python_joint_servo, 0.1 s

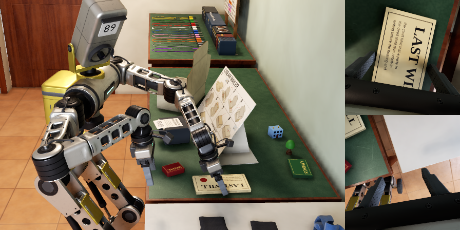R joints 92 79 -80 135 -90 91 -133, 338 -279 147, 20 3 -98, 15 -99 0, 76. L joints 84 -13 -102 51 67 -76 86, 556 -83 16, 39 12 -91, 29 -96 0, 110. Torso joints 327. Base. Camera 600 -1371 915, -16 88 -44, 98 19 3
right.servo_j([1.611, 1.384, -1.397, 2.361, -1.563, 1.584, -2.316])
right.gripper.move(0.076)
left.servo_j([1.460, -0.227, -1.773, 0.881, 1.174, -1.321, 1.505])
left.gripper.move(0.110)
torso.move(0.327)
base.move(0.000, 0.000, 0.000)

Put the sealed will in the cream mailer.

left.servo_j([1.461, -0.226, -1.773, 0.883, 1.174, -1.321, 1.506])
